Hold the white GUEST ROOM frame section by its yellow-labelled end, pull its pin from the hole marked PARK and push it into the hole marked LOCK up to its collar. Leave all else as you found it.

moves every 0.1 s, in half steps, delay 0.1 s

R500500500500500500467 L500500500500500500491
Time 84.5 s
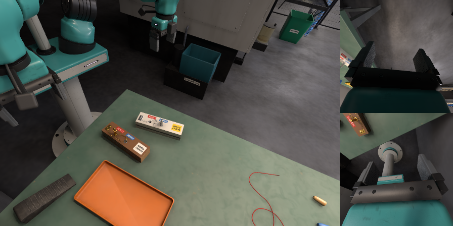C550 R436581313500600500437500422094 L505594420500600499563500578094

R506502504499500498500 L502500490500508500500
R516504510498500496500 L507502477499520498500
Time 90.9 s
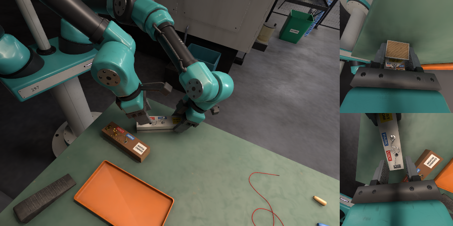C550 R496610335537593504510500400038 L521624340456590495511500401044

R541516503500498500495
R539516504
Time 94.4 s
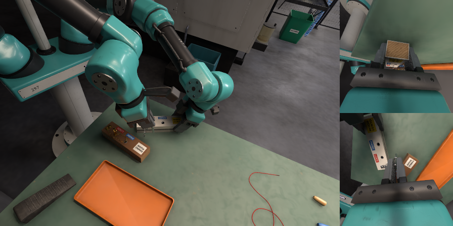C550 R497602324537593504511500401007 L521624340456590495511500401044

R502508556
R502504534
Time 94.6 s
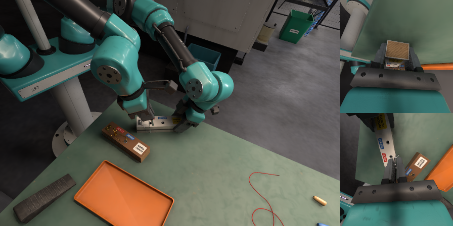C550 R497604332537593504511499401007 L521624340456590495511500401044

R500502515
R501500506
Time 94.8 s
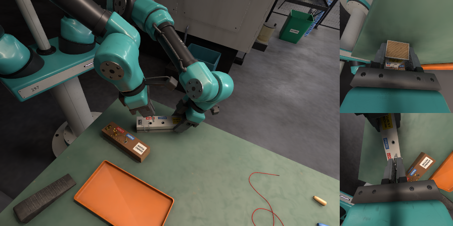C550 R497604335537593504511500401007 L521624340456590495511500401044

hold
hold
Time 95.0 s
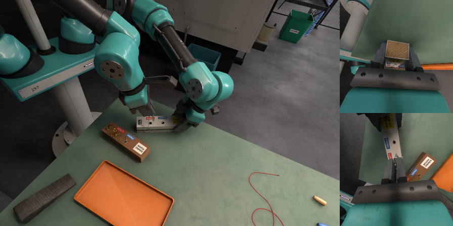C550 R497604335537593504511500401007 L521624340456590495511500401044

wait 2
R500500500501500511500
R500500500500500520500
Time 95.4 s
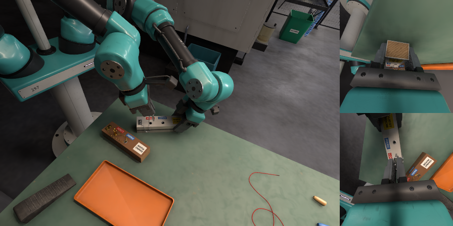C550 R497604335536593504511500401007 L521624340456590495511500401044

R500500500499500522500
R497500499498500521500
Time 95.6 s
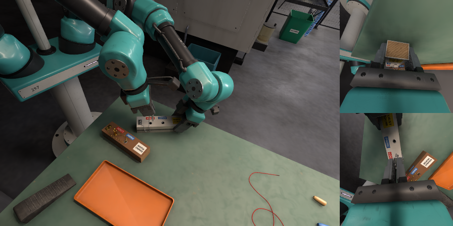C550 R497604335528596504511501401007 L521624340456590495511500401044

R497502499500500513500
R500500500499500507500
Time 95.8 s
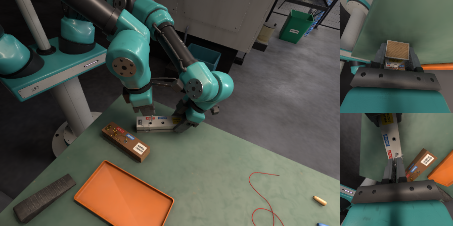C550 R497604335523597503511501401007 L521624340456590495511500401044

hold
hold
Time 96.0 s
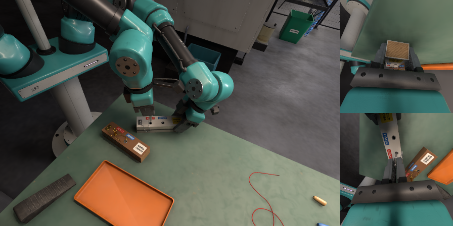C550 R497604335520598503511501401007 L521624340456590495511500401044

hold
hold
R499506498
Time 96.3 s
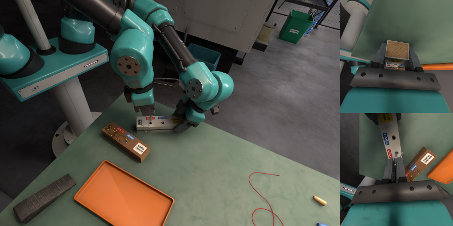C550 R497604335520598503511501401007 L521624340456590495511500401044

R499510498
R499512498
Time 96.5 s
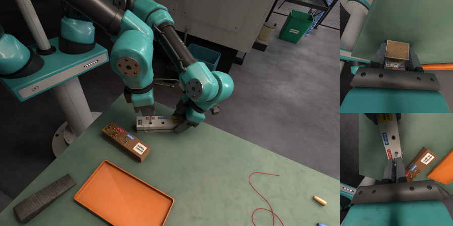C550 R497605335520598503511501401007 L521624340456590495511500401044

R500512500
R500512500
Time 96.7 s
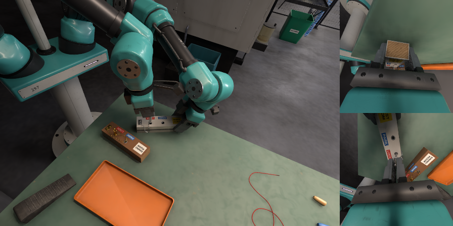C550 R497606335520598503511501401007 L521624340456590495511500401044

R500510500
R500510500
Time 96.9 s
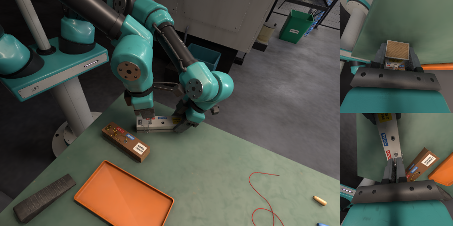C550 R497607335520598503511501401007 L521624340456590495511500401044

R500512500
R500512500
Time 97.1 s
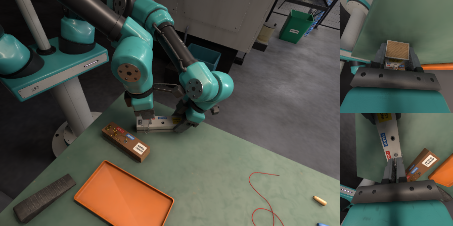C550 R497609335520598503511501401007 L521624340456590495511500401044

R500512500
R500512500
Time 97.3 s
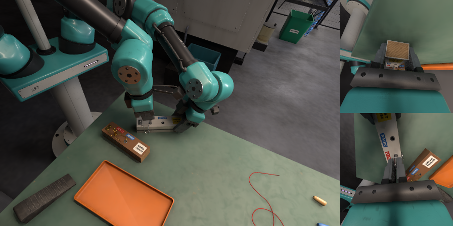C550 R497610335520598503511501401007 L521624340456590495511500401044

R500512500
R500514500
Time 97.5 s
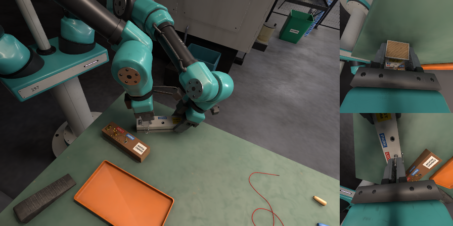C550 R497611335520598503511501401007 L521624340456590495511500401044

R500514500
R500514500
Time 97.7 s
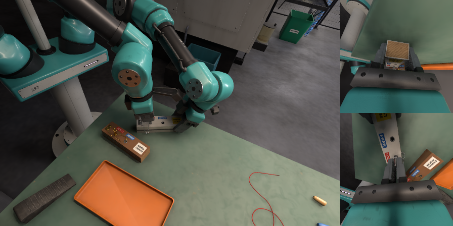C550 R497612335520598503511501401007 L521624340456590495511500401044

R500518500
R500518500
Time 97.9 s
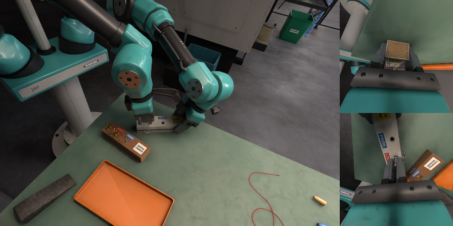C550 R497613335520598503511501401007 L521624340456590495511500401044

R500518500
R500516500
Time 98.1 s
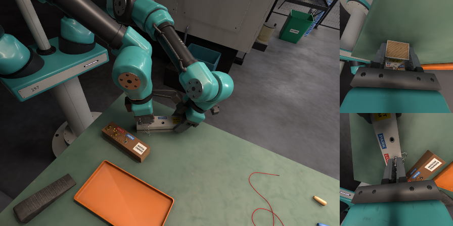C550 R497614335520598503511501401007 L521624340456590495511500401044

R500514500
hold
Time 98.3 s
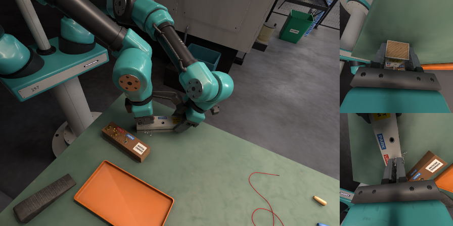C550 R497615335520598503511501401007 L521624340456590495511500401044

hold
hold
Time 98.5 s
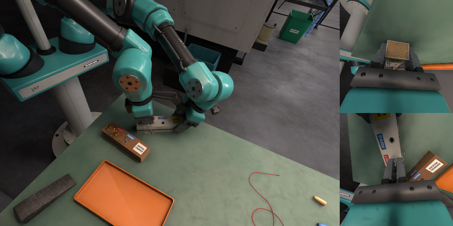C550 R497615335520598503511501401007 L521624340456590495511500401044

hold
R499504498 L500506500
R499502498500500500514 L500502500500500500514
hold
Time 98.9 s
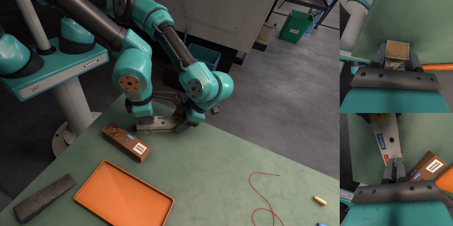C550 R497615335520598503511501401007 L521624340456590495511500401044

R502500499
hold
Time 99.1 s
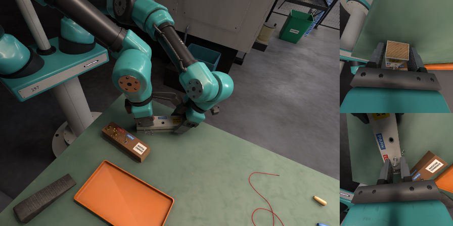C550 R497616335520598503511501401021 L521624340456590495511500401058

R500496500500500500517 L500498500500500500517
R496484500 L502486499501500497500
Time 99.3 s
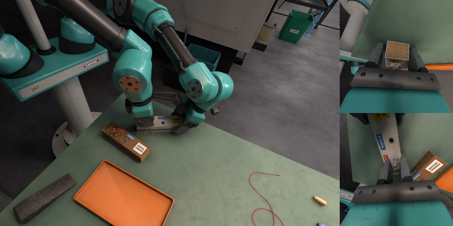C550 R497615335520598503511501401030 L521624340456590495511500401067

R488470499 L504470500499500494500
R475454498 L507452501500500491500
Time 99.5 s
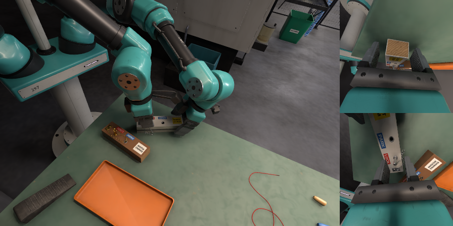C550 R496613335520598503511501401038 L521622340458590496511500401075

R463442497 L512438501501500488500
R456440496 L516430501501500488500
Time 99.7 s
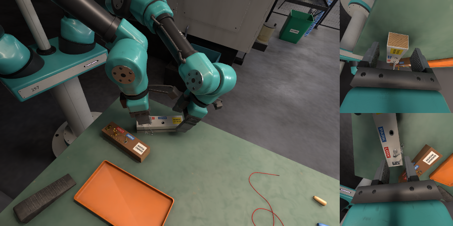C550 R493607334520598503511501401038 L522616340461592496511500401075

R452448496 L521434502501500488500
R458462495 L519450502502500490500
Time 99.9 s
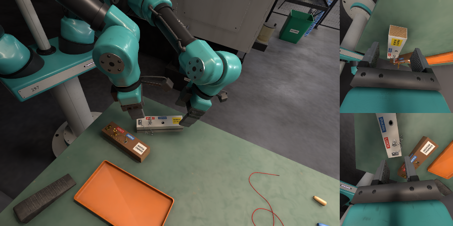C550 R486600334520598503511501401038 L525606340466594496511500401075

R470476496 L513468500501500493500
R484490499 L509484500
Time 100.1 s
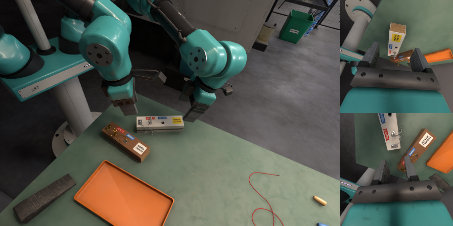C550 R483597333520598503511501401038 L526603340468595497511500401075

R493496499 L502492499
hold
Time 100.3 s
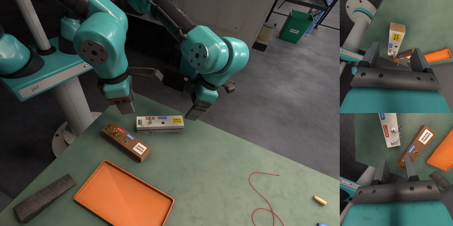C550 R482597333520598503511501401038 L527602340469595497511500401075

hold
hold
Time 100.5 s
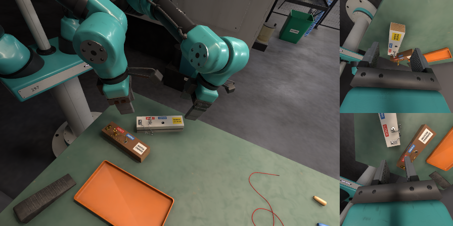C550 R482597333520598503511501401038 L527602340469595497511500401075

hold
hold
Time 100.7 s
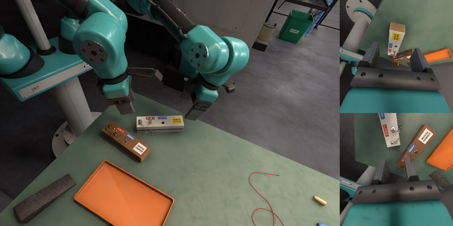C550 R482597333520598503511501401038 L527602340469595497511500401075

hold
hold
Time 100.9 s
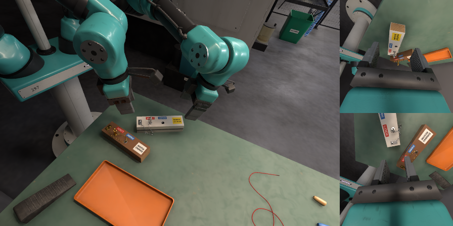C550 R482597333520598503511501401038 L527602340469595497511500401075

hold
hold
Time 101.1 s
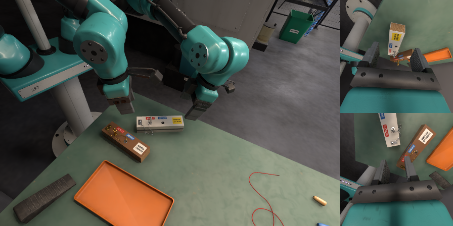C550 R482597333520598503511501401038 L527602340469595497511500401075

done
